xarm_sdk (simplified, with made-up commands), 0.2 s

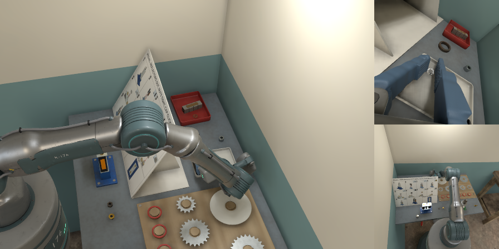R 559 359 23, -46 74 -48, 79 59 15, 16. Base. Camera 582 -548 1145, -6 68 -73, 99 13 4
arm.set_servo_cartesian([559.4, 359.2, 23.0, 163.0, -59.8, 141.5])
arm.set_gripper_position(152)
base.move(0.0, 0.0, 0.0)

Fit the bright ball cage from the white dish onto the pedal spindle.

arm.set_servo_cartesian([560.5, 359.3, 27.2, 162.8, -59.7, 141.7])
arm.set_gripper_position(147)
base.move(0.1, 0.0, 0.0)
